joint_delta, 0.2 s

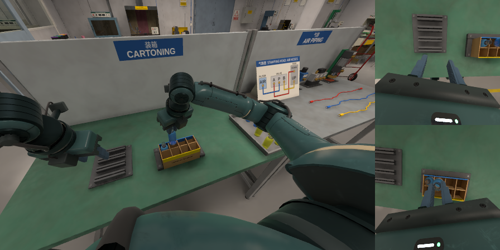R joints 69 37 -62 118 63 -100 -126, 457 -115 163, 35 9 -93, 27 -96 1, 17. L joints 93 48 -84 128 -102 87 66, 412 136 184, 33 -8 -94, -25 -97 0, 50. Torso joints 360. Base. Head -23 41. Camera 107 -33 496, 69 -29 -66, -39 -92 0

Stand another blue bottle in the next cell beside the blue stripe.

R489505493501488512497483 B500500500 E500500
